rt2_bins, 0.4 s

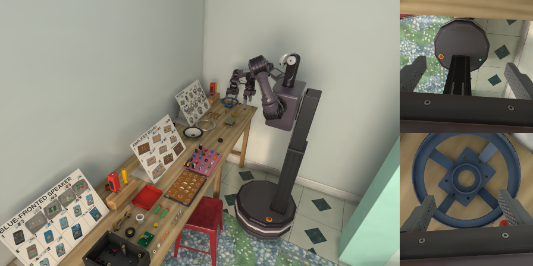R 605 -485 894, 16 -17 -97, -74 -68 0, 88. L 308 -20 1130, 0 0 -100, 0 -100 0, 110. Base. Camera -138 1579 1964, 38 -73 -57, -88 -48 3

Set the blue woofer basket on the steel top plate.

0 129 127 126 128 128 130 51 128 128 128 128 128 128 0 128 128 128
